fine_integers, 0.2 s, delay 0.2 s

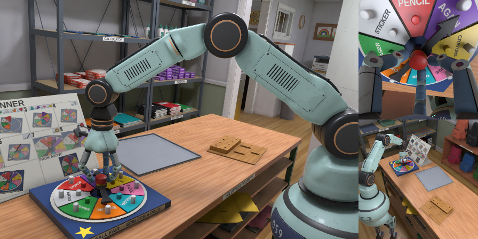R 565 -220 86, 0 0 -100, -94 -35 1, 34, tips 0 -26 146, 14 19 144, -17 18 145. Base. Camera 570 582 502, -26 -93 -27, -97 24 10
56497,-22000,8558,25743,-17932,-47,3364,0,-2625,14648,1384,1943,14418,-1687,1756,14481,0,0,0

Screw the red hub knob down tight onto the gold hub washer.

56510,-21990,9965,25749,-17923,-48,5981,0,-3725,14648,3162,1960,14641,-3343,1901,14670,0,-4,-1
